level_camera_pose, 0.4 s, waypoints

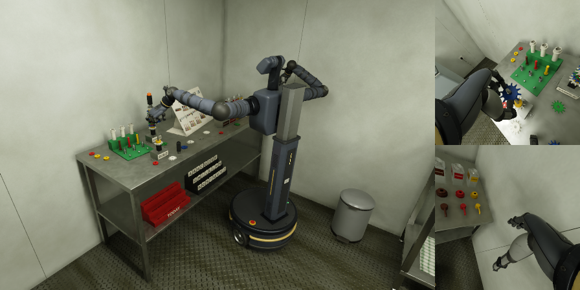R 543 529 2095, 0 100 0, -11 0 99, 96, tips 15 -12 123, 21 106 124, 4 106 125, -13 107 122, -28 104 102. L -350 580 1404, -6 95 30, 92 -7 39, 20, tips 18 -23 107, 17 -70 107, 6 -45 63, -11 -43 56, -22 -42 51. Base. Camera 1613, 1 46 89, 100 -2 0
R636632774500600500489500599096t500500500i500500500m500500500r500500500l500500500 L413645601494595530592493539020t500500500i500500500m500500500r500500500l500500500 B500500500

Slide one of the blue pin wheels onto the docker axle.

L413661601494595530592493539004t499495498i501505498m500500501l501500500
